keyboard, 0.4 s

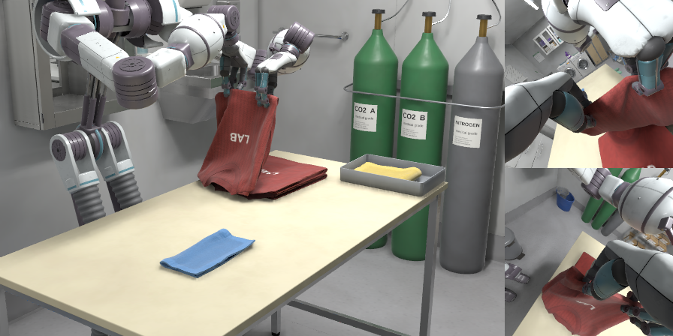R -75 453 2351, -15 97 -20, 57 25 78, 0, tips 21 44 154, 28 64 155, 6 65 155. L 39 468 2267, -14 97 -20, 57 24 78, 3, tips 22 -42 155, 32 -64 155, 5 -66 156. Base. Camera 764, 0 29 96, 100 0 0

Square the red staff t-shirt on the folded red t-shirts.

R> a14 r23 s33 i3 l2 x1 L> a14 r22 s33 i3 l2 x3
